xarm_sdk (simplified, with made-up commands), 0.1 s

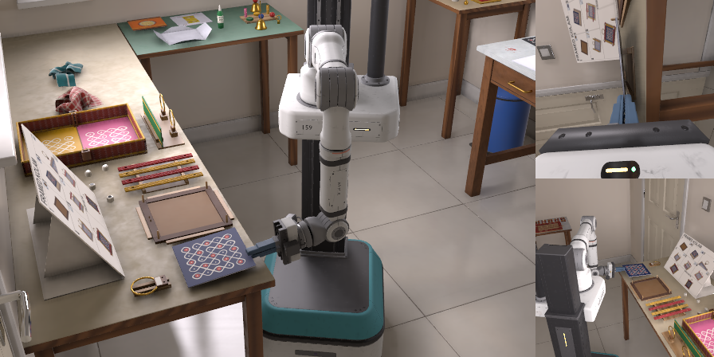R 575 -147 27, 48 -87 -10, -5 9 -99, 2. Base. Camera 1871 86 1037, -85 -12 -52, -13 99 -2
arm.set_servo_cartesian([575.2, -147.4, 27.0, -95.9, 0.0, -151.3])
arm.set_gripper_position(12)
base.move(0.0, 0.0, 0.0)

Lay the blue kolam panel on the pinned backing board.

arm.set_servo_cartesian([575.4, -147.4, 32.7, -96.0, 0.0, -151.3])
arm.set_gripper_position(2)
